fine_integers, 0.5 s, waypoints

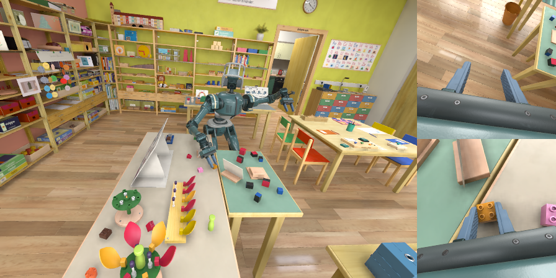R 642 -440 21, 66 25 -71, 34 -94 -2, 31. L 416 409 303, 74 -11 -67, -16 -99 -1, 56. Base. Camera 1509 -929 695, -81 40 -44, 40 91 9
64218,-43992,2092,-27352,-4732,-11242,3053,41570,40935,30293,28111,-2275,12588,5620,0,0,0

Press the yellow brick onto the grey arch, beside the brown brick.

64222,-44339,4583,-27358,-4736,-11236,9,41564,40951,30274,28110,-2277,12587,5620,31,26,4
